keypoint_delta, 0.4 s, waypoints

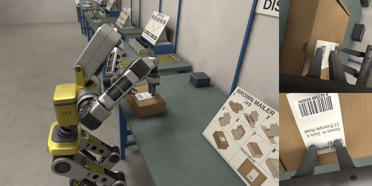R 83 629 1140, 1 100 1, -37 0 93, 36. L -24 609 1112, 60 58 56, 55 -80 24, 14. Base. Camera 724, 1 48 87, 100 -1 0

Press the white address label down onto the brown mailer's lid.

R501506500500499495497499503 L505443599430566496419548480 B500500500
